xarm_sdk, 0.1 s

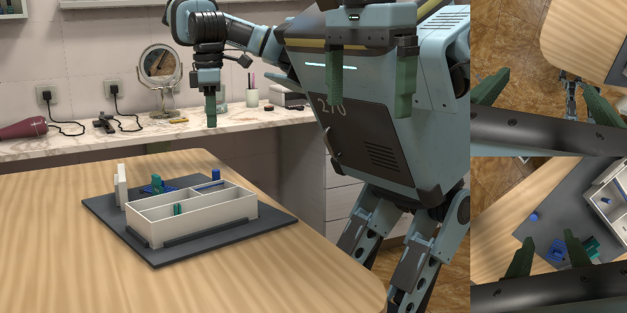R 396 -140 1016, 0 0 -100, 49 87 0, 44. L 453 406 1133, 0 0 -100, 0 -100 0, 110. Base. Camera 926 882 1252, -48 -83 -27, -86 51 -4
right.set_servo_cartesian([395.9, -139.7, 1016.2, 180.0, 0.2, 150.9])
right.set_gripper_position(343)
left.set_servo_cartesian([452.5, 405.5, 1133.4, 180.0, 0.0, 0.0])
left.set_gripper_position(850)
base.move(0.0, 0.0, 0.0)

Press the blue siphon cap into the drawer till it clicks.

right.set_servo_cartesian([386.8, -157.5, 965.2, 180.0, 0.2, 142.4])
left.set_servo_cartesian([452.4, 405.4, 1133.3, 180.0, 0.0, 0.0])
